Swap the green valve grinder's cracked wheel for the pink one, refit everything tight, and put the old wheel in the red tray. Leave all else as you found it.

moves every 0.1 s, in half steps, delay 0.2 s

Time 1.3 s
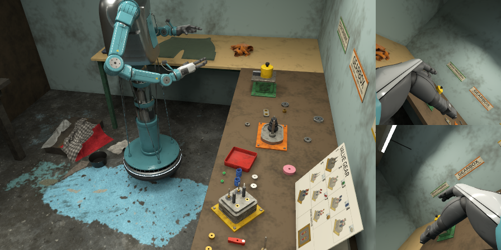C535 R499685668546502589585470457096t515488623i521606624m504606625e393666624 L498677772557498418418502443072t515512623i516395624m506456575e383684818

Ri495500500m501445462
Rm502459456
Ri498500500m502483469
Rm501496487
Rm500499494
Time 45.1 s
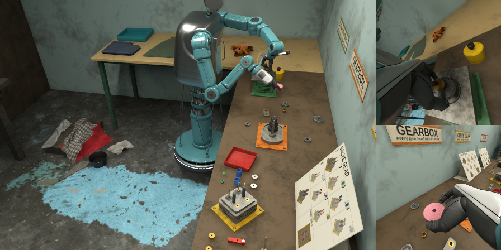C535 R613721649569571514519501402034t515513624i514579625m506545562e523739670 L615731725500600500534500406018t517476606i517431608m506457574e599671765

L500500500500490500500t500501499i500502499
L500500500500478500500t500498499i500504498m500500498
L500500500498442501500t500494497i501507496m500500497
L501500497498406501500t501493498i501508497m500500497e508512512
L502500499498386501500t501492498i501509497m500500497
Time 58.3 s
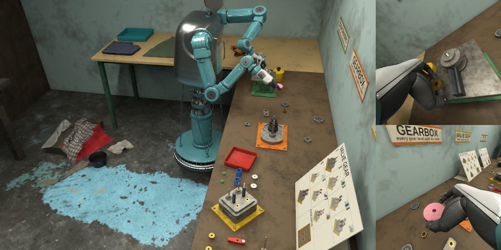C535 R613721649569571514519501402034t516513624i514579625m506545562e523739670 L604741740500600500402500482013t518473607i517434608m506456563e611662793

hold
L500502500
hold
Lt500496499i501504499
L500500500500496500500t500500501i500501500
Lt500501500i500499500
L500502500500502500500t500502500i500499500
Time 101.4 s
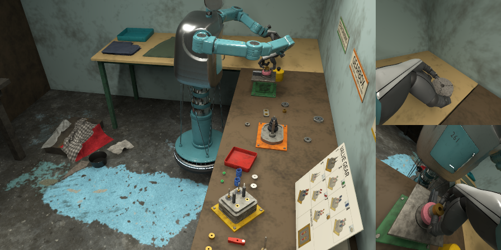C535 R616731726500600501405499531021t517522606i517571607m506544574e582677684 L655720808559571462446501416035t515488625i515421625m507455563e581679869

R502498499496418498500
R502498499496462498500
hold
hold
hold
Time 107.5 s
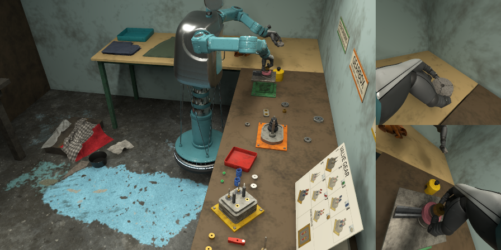C535 R616731725500600499571501571020t516522607i517571608m506544574e568657648 L655720808559571462446501416035t515488625i515421625m507455563e581679869

R501500502502440499500e502570489
R500500500500438500500e504588495
R500502500500422500500e515594519
R498500501500402500500
R497502502500390500500
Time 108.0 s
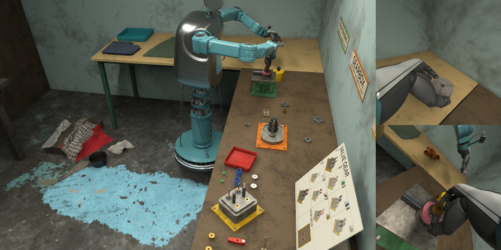C535 R617731725500600499523501597020t516522607i517571608m506544574e569667647 L655720808559571462446501416035t514488625i515421625m507455563e581679869

R499500503499386498500
R499500503497386499500
R499500503497386499500e541492620
R498500501497386499500
R499500498496386498500
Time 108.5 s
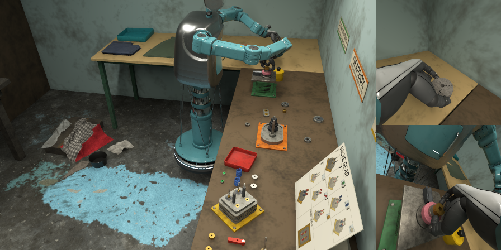C535 R616731725500600501432500573020t516522607i517571608m506544574e578678665 L655720808559571462446501416035t514488625i515421625m507455563e581679869

R499500498496386498500
R500500500496388498500e505478589
R502498499496418498500
R502498496496462498500
hold
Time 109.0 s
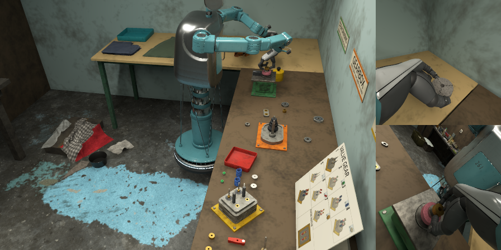C535 R615731726500600501401500484020t516522607i517571608m506544574e583675693 L655720808559571462446501416035t514488625i515421625m507455563e581679869

hold
hold
R501500502t501504500i500496500 Lt502481497
R501500502500504500500t501505500i501495500
R501500502500506500500i501494500
R498500501500506500500t500500499i500499500
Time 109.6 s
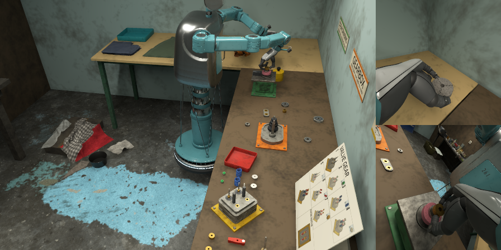C535 R616731725500600500403500475019t516523607i517571608m506544574e583674696 L655720808559571462446501416035t514488624i515421625m507455563e581679869

R500500500500510500500t500501499i500497498m500500499
R500500500500522500500t500504498i501494497m500500497
R500500500500556500500t500507497i501492496
R503500501500590500500t501505498i501494497m500500497e496506435
R502500499502608499500t501504499i501495499m500500497
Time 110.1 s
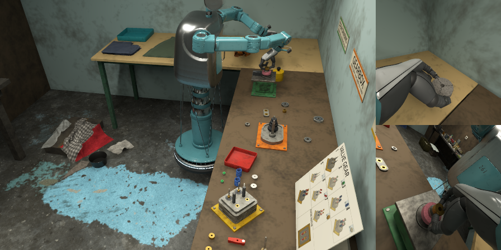C535 R616731726500600500401500490014t517526606i518566607m506544572e583675692 L655720808559571462446501416035t515488624i515421625m507455563e581679869

R502498499500612500500m500500497
R502498499500614500500t501504499m500500497e470510380
R502500499502614499500t501505498i501494498m500500497
R501500497502614499500t501506498i501493497m500500497e456496387
R501500497503612501500t501507497i501492497m500500497
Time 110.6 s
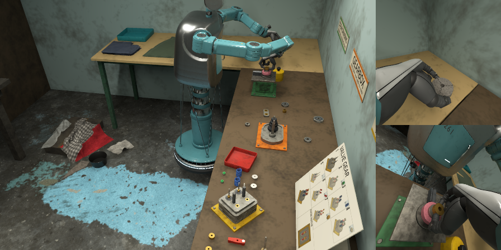C535 R616731725501600498435502576013t517527607i518566608m506544567e578677665 L655720808559571462446501416035t515488624i515421625m507455563e581679869

R499500498503606501500t501508497i501491496m500500497e456474419
R500500500502598499500m500501498e466452441
R500500500501588497500
R499498498501576497500i501492497m500501499
R499498498502568499500e491444494
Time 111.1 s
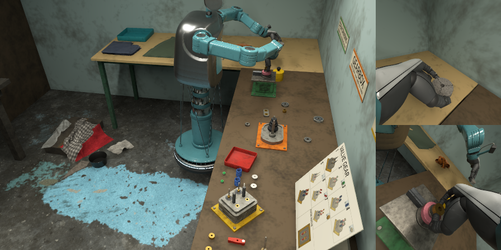C535 R616732725500600499524501597013t517527606i518566607m506545563e569668647 L655720808559571462446501416035t515488624i515421625m507455563e581680869

R497500499503568501500
R498500501503570501500
R498500501501574502500
R500500500500582500500e518514522
R500500500500596500500
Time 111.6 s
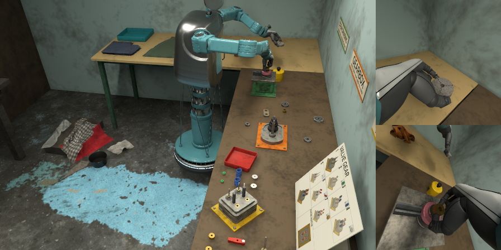C535 R616732725500600499572500569013t517527606i517566608m506545562e568661646 L655720808559571462446501416035t515488624i515421625m507455563e581679869

R500500500501608497500
R500500500499614498500e545518576
R500500500500614500500
R500500500500616500500e540522596
R498500501498616501500e534516598
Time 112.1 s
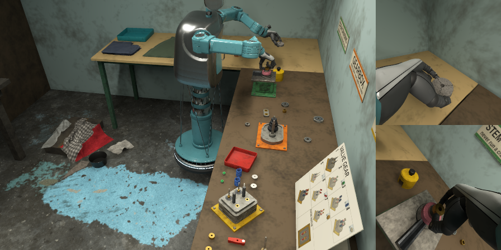C535 R616732725500600500600500491013t517527606i517566608m506545562e575666657 L655720808559571462446501416035t515488624i515421625m507455563e581679869

R498500501498614501500e527490603
R501498502498614501500
R501498502498616501500
R498500501498602501500e507524566
R498500501498560501500
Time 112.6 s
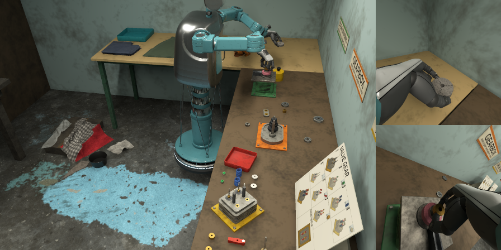C535 R616732725501600500545500411013t516527607i517566608m506545562e582668680 L655720808559571462446501416035t515488624i515421625m507455563e581679869

R500498500499522503500
hold
hold
R500498500501498502500t502507497
R500500500501494502500t501503499i500496499
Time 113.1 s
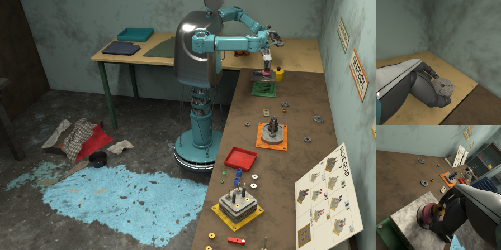C535 R616732725501600500499500400013t516527606i517566608m506545562e583671689 L655720808559571462446501416035t515488624i515421625m507455563e581679869

R500500500499488503500t500499500i500500501
R500500500499476503500i500501500
R499500498499442503500t500498500i500501499e498496465
R501500497499408503500t500498500i500502499
R499500498499392503500t499496500i500503500
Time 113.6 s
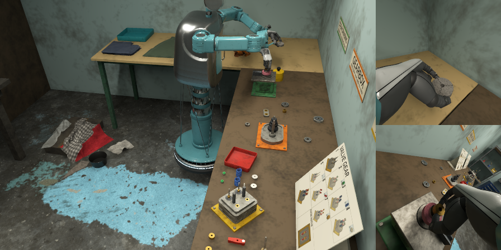C535 R616731725501600500509499400015t516526607i517568609m506545562e583670687 L655720808559571462446501416035t515488624i515421625m507455563e581679869

R499500498498388501500t499496500i500503500
R500500500500388500500e476468412
R500500500501388502500t501500500m500499505
R500500500499388503500m500498507e462476410
R500500500498388501500m500499508
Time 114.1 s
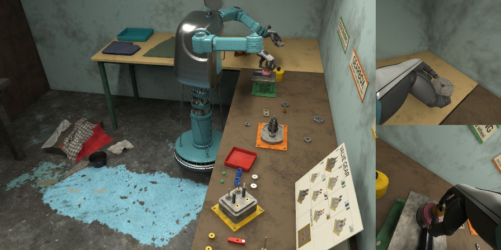C535 R616732725501600500590499456022t515521607i517571608m506545563e578663664 L655720808559571462446501416035t515488624i515421625m507455563e581679869

R500500500500388500500m500500506e456480426
R502500499501390502500m500500505
R502500499501408502500
R503500501501428502500
R503500501501438502500
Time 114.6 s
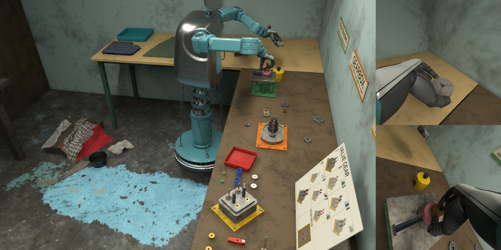C535 R616732725500600498590500544020t516522607i517571608m506544573e570659650 L655720808559571462446501416035t515488624i515421625m507455563e581679869

R504498499501440502500
R506498501500440500500e501528494
R502500503500440500500e502568489
R498502501500438500500e503586493
R500500500500424500500e508592512
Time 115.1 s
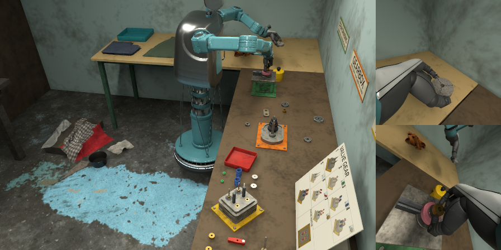C535 R616731725500600499545501589020t516522607i517571608m506543574e569662647 L655720808559571462446501416035t515488624i515421625m507455563e581679869

R500500500500404500500
R498502501500392500500
R499500503500386500500
R499500503500386500500
R497500502497386499500
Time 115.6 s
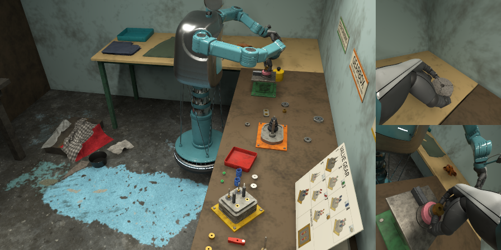C535 R616732725500600500478500598020t516522607i517571608m506543574e573677655 L655720808559571462446501416035t515488624i515421625m507455563e581679869

R498500501496386498500e534484620
R500500500496386498500
R500500500496386498500
R499498498496386498500e505480589
R501498497496414498500
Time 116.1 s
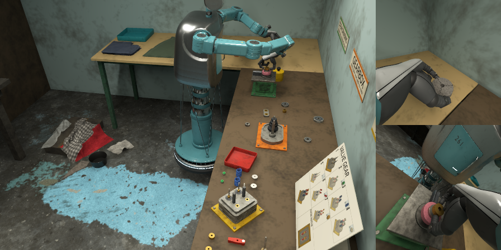C535 R616732726500600501406500533020t516522607i517571608m506543574e582677683 L655720808559571462446501416035t515488624i515421625m507455563e581679869

R502498496496458498500
hold
hold
hold
R500500500500502500500t501503500i500496500
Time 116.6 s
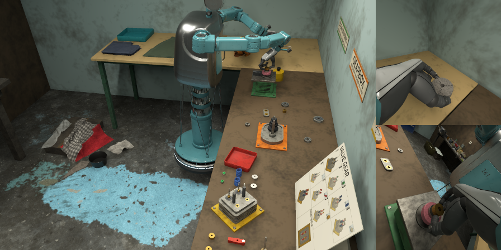C535 R616731725500600500403500475020t516522607i517571608m506543574e583674696 L655720808559571462446501416035t515488624i515421625m507455563e581679869

R500500500500504500500t501505500i500495500
R500502500500506500500i501495500
R500502500500508500500t500502500i501495500
R500500500500512500500t500501499i501497499
R502500499500522500500t500504498i500495497m500500497
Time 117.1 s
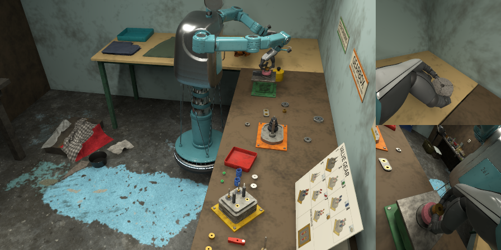C535 R616732725500600500402500478015t517525607i518567608m506543574e583674695 L655720808559571462446501416035t515488624i515421625m507455563e581679869

R502502499500554500500t501508497i501492496
R502500499500590500500t501507497m500500497e498506433
R502500499502608499500t502508498i502491497m500500497
R502500499502614499500m500500497
R502500499501614502500m500500497e472510381
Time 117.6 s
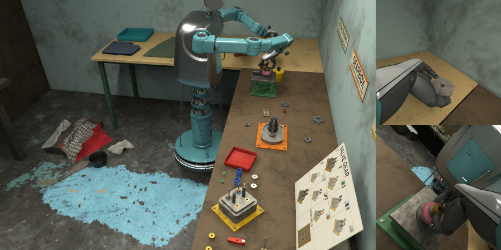C535 R616732726501600499403501525013t516526606i517566607m506543571e583676688 L655720808559571462446501416035t515488624i515421625m507455563e581679869

R502500499501614502500m500500497
R501500497503614501500e457496389
R501500497502612499500t501508497m500500497
R501500497502606499500
R499500498502598499500e466458441
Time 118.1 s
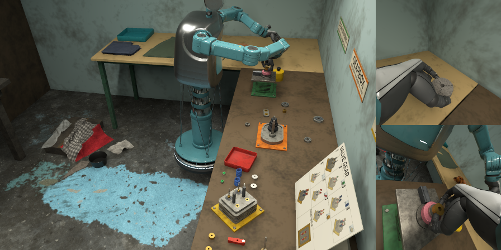C535 R616732725500600499470501595013t517527607i518566608m506544566e576677660 L655720808559571462446501416035t515488624i515421625m507455563e581679869

R499500498502588499500m500501498
R499500498502578499500e484440480
R497500499503572501500e490458490
R497500499503572501500e494490492
R497502499501576502500
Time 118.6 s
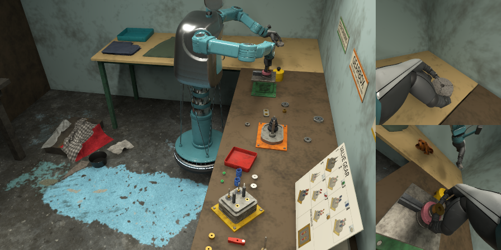C535 R616732725500600499548501588013t517527607i518566608m506545563e568666646 L655720808559571462446501416035t515488624i515421625m507455563e581679869

R498500501500580500500
R498500501500588500500
R500500500500602500500
R500500500500610500500
R500500500499614498500e545520583
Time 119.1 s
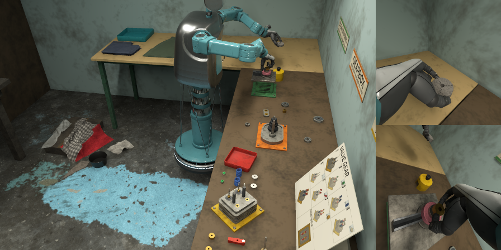C535 R616732725499600500594500534013t516527606i518566608m506545563e569667647 L655720808559571462446501416035t515488624i515421625m507455563e581680869

R500500500499616498500
R498500501497616499500e539522599
R498500501498614501500e533496601
R498500501499614503500t503508497e526466598
R500500500498616501500
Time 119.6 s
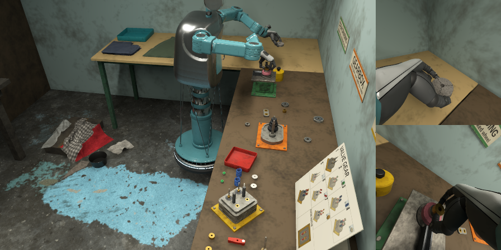C535 R616732725501600501579500438013t516527606i518566608m506545563e579673667 L655720808559571462446501416035t515488624i515421625m507455563e581679869

R500500500498616501500e511512580
R498500501499590503500e506506559
R497500499499546503500
R497498499498514501500
hold
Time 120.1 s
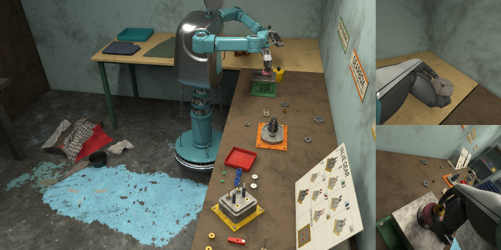C535 R616732725501600500501500400013t516527607i519565608m506545563e583671687 L655720808559571462446501416035t515488624i515421625m507455563e581679869

hold
R499500498500498500500t502504498i500496498
R499500498500496500500t500499500i500499500
R500500500500494500500i500501500
R500500500502488499500t500498500i500501500
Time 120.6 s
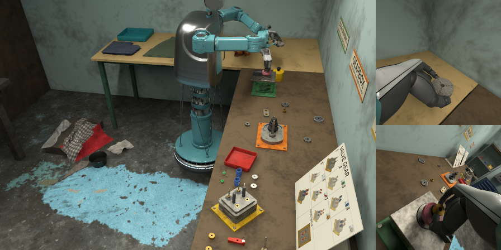C535 R616732725500600499501499400013t516527607i519566608m506545563e583671688 L655720808559571462446501416035t515488624i515421625m507455563e581679869

R499500498502468492500t500498500i500502500e497500471
R499500498503446483500t500497500i500503500
R499500498507436478500t500493501i499507500m500499504
R501502497512432475500t500495500m500500506
R502502496521428464500t501498499i499503499m500500506
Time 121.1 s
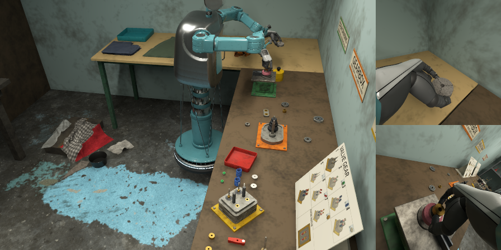C535 R616732725508600502529500404019t515523607i519569608m506545563e583670683 L655720808559571462446501416035t515488624i515421625m507455563e581679869

R501502497534420457500i499501499m500500506
R499500498545416457500i499500500m500499505
R497500499553416464500i499500500
R497504499552424474500m500500503e391560364
R500506500551430482500e392576397
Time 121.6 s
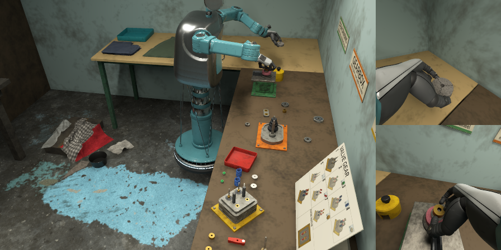C535 R617731726527587542584500445024t516520606i517574608m506543571e574670655 L655720808559571462446501416035t515488624i515421625m507455563e581679869

R503506498541446489500m500501504e418566437
R504504499524470493500
Rm499501504
Rm499501504
hold
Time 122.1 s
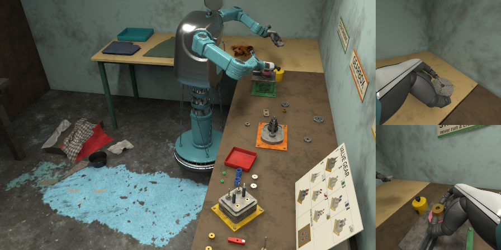C535 R616731727509565576599500489024t516520606i516574607m507543573e552683632 L655720808559571462446501416035t515488624i515421625m507455563e581679869

R502502503t500501500i500498500m500501502
Rt501504500i501495500m501500500
hold
Rt501504500i501495500
Rt500503500i500495500
Ri500495500
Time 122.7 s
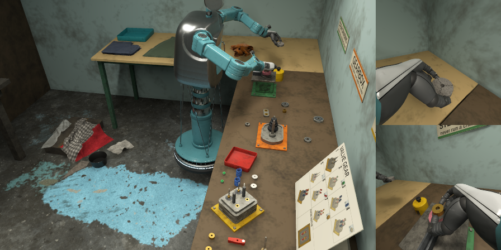C535 R616731727509564576599499489019t517523606i517570607m506544574e552683632 L655720808559571462446501416035t515488624i515421625m507455563e581679869

Rt500502500i500501500
Rt500507497i501492496m500500499
Rt502517493i504482490m500500497
Rt503525488i506474484
R501500504500502500500i505475484m500500497
R500500507500516500500t502527486i504473483m500500497
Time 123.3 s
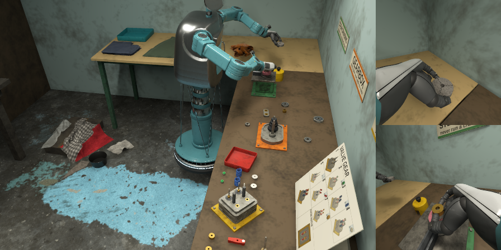C535 R616731726509564576599500489014t518526606i519566607m507544572e552683632 L655720808559571462446501416035t515488624i515421625m507455563e581679869

R500502507499532503500m500500497
R500504507499540503500m500500497
R502504506501542502500i505472481m500500497e513540525
R503504505501542502500
R502504503500542500500t507525489i505471479m500500497
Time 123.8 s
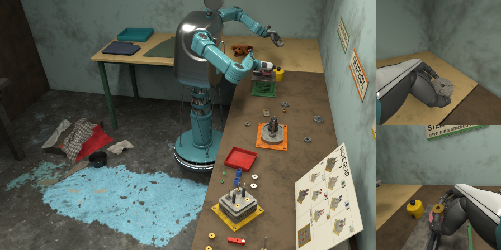C535 R616731727524565572595500469013t515528605i519567610m507544568e551689634 L655720808559571462446501416035t515488624i515421625m507455563e581679869

R504506502500542500500
R504506502500544500500e531538549
R504506502500544500500t508524490i505471477m500501498
R506504501498544501500 Lt503480498
R506504501498544501500t510523492
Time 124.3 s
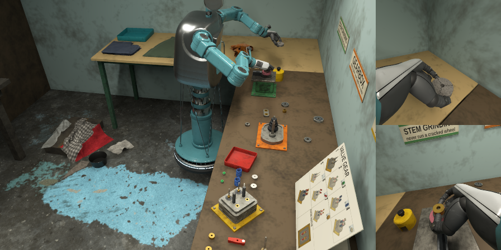C535 R616731727550564558576500435012t512529603i519568610m507544564e558700645 L655720808559571462446501416035t515488624i515421625m507455563e581679869

R504504499500542500500e514550566
R503504498500532500500
R505504497t512522495i505471477 Lt500480497
hold
hold
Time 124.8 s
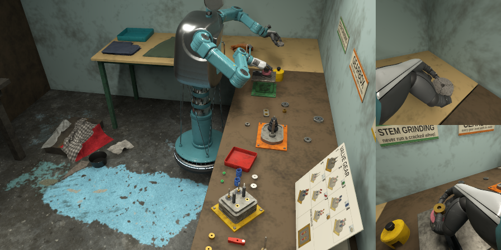C535 R617731727562564544558500419012t512529602i519568610m507545563e561708656 L655720808559571462446501416035t517488625i515421625m507455563e581679869

Rt508525489i506474479
R496504498500504500500t504515495i503484490
R496504498500502500500t500502499i500498499
Rt499499500i499501500
R498502497t499498500i499502500
R498502497500494500500t499497501i500501500
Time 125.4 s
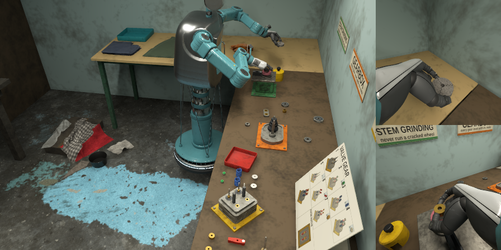C535 R618731727562564544558500418013t517528606i519566610m507545563e561708656 L655720808559571462446501416035t516488625i515421625m507455563e581679869

R498502497501472502500t499496500i500502499
R499500496501452502500t498492501i498508498m500499504
R501500494500442500500t500494500i498508498m500498507e463452421
R501500497500440500500t501498500i498504499m500498507
R502502499500440500500m500500506
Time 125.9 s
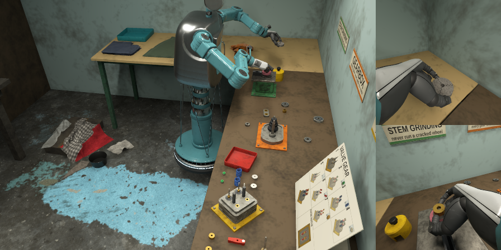C535 R617731727553565555571500430020t515522606i518570609m507544563e557705648 L655720808559571462446501416035t516488625i515421625m507455563e581679869

R503500501500440500500t501501500i500499500m500501505e477440453
R504500502501440502500i500499500m500500503
R504498502503452501500m499501504
R504498502503474501500
Rm499501504
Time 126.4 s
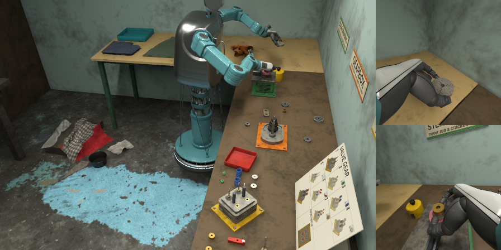C535 R616732727518565574597500476023t516520606i516574608m507543571e550690633 L655720808559571462446501416035t516488625i515421625m507455563e581679869

Rm500501504
Rm500501504
Rt500501500i500498500m500501503 Lt499481497
Rt501504500i501495500m500501501
Ri501495500
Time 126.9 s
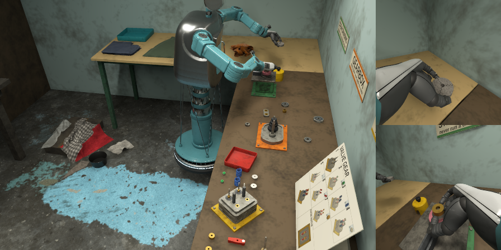C535 R616731727509564576599500488023t516520606i516574608m506543574e550687632 L655720808559571462446501416035t516488625i515421625m507455563e581679869

Rt501504500i501495500
Rt500503500i500495500m500500501
Ri500495500
Rt500502500i500500499 Lt502480497
R501500504t501507498i502491496m501500500
